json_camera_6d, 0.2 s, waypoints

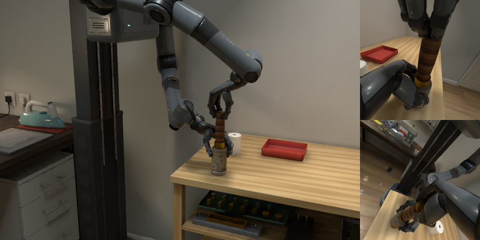R 143 -19 1425, -1 96 26, -77 -17 61, 25, tips 16 25 123, 25 66 125, 6 67 125, -14 59 121. L 143 121 1468, 10 88 -47, -99 3 -16, 46, tips 17 -17 123, 26 -78 125, 6 -80 124, -15 -74 121. Base. Camera 601, 0 -96 -28
{"right": {"position": [0.143, -0.019, 1.425], "rotation": [-0.634, 0.197, -0.748, -0.773, -0.174, 0.610], "gripper": 0.025, "thumb": [0.016, 0.025, 0.123], "index": [0.025, 0.066, 0.125], "middle": [0.006, 0.067, 0.125], "ring": [-0.014, 0.059, 0.121]}, "left": {"position": [0.143, 0.121, 1.468], "rotation": [0.122, -0.476, -0.871, -0.987, 0.031, -0.155], "gripper": 0.046, "thumb": [0.017, -0.017, 0.123], "index": [0.026, -0.078, 0.125], "middle": [0.006, -0.080, 0.124], "ring": [-0.015, -0.074, 0.121]}, "base": [0.000, 0.000, 0.000]}

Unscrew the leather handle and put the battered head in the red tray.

{"right": {"position": [0.141, -0.019, 1.425], "rotation": [-0.923, 0.095, -0.373, -0.385, -0.254, 0.887], "gripper": 0.031, "thumb": [0.017, 0.021, 0.123], "index": [0.026, 0.070, 0.125], "middle": [0.006, 0.071, 0.125], "ring": [-0.014, 0.066, 0.121]}, "left": {"position": [0.143, 0.122, 1.468], "rotation": [0.122, -0.478, -0.870, -0.987, 0.031, -0.155], "gripper": 0.031, "thumb": [0.022, -0.062, 0.105], "index": [0.024, -0.050, 0.117], "middle": [0.006, -0.065, 0.120], "ring": [-0.015, -0.069, 0.120]}, "base": [0.000, 0.000, 0.000]}
